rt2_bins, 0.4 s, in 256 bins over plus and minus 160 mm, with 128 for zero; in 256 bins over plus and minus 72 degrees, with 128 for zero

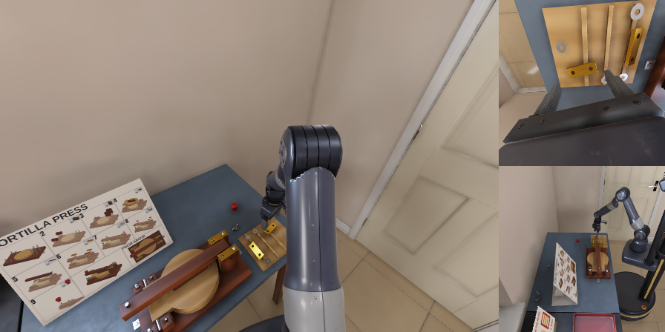R 501 -84 877, 3 3 -100, -59 81 1, 85. Base. Camera 25 132 1566, 76 -19 -61, -25 -97 0

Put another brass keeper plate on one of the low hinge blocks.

0 129 125 118 128 128 128 58 128 128 128
